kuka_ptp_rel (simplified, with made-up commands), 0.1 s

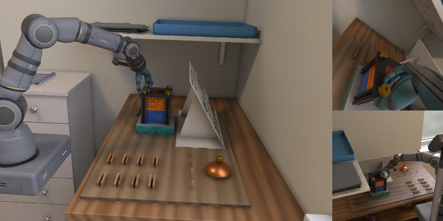R joints -21 19 21 90 9 38 -27, 430 356 996, 0 -2 -100, 49 87 -1, 33, tips 13 16 104, 20 62 105, 5 62 105. Torso joints 495. Base. Camera 600 -832 1344, -6 94 -34, 100 7 3

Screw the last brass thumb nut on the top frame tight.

PTP_REL {A1 1.71, A2 4.76, A3 2.72, A4 -5.97, A5 0.37, A6 7.41, A7 -10.33}
GRIP(32.9)
